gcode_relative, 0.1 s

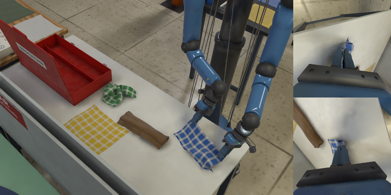R 425 -75 64, 34 -35 -87, -62 61 -49, 2. L 591 92 65, 35 -35 -87, 62 -61 50, 11. Base. Camera 1490 -24 1305, -66 -20 -72, -31 95 3

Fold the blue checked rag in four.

T1 G91 G1 X-5.3 Y5.3 Z-6.9 A-0.4 B-0.6 C0.0 S0.0
T2 G91 G1 X-5.2 Y5.1 Z-6.7 A-0.5 B-0.4 C0.0 S5.6
